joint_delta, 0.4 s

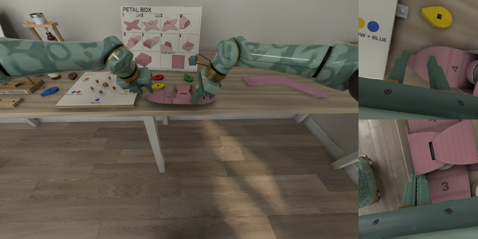R joints 117 27 -104 78 -83 70 -65, 642 -66 38, 6 45 -89, 100 -1 6, 1. L joints 123 31 -110 90 -117 66 48, 691 130 50, 47 -15 -87, -1 -99 16, 34. Torso joints 150. Base. Head -1 48. Camera 237 -2 378, 66 -1 -75, -2 -100 0

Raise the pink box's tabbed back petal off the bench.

R494499499497500496499499 L470493492471527465493500 T501 B500500500 E501499
